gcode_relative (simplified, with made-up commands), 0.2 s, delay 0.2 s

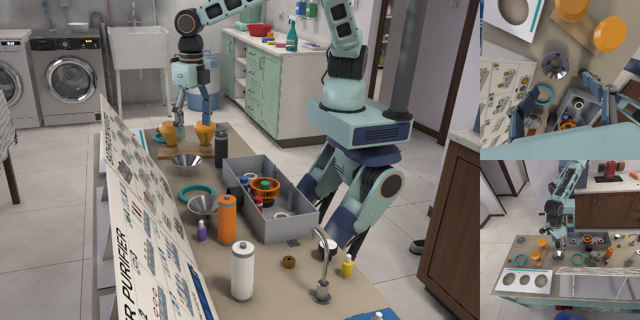R 530 36 973, -1 0 -100, -78 -62 1, 104. Base. Camera 754 1110 1361, -29 -86 -41, -95 31 2

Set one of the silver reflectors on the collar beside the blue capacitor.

G91 G1 X1.5 Y-0.8 Z-28.4
